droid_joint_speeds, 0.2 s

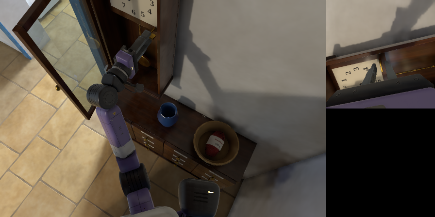R joints -93 65 -3 76 -55 -67 123, 444 790 1513, 71 71 0, 0 0 -100, 29. Torso joints 583. Camera 352 252 2191, 11 36 -92, 97 -25 2

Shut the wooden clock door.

[-0.13, -0.16, -0.05, 0.42, -0.05, -0.26, -0.16, 0.74, 0.000]
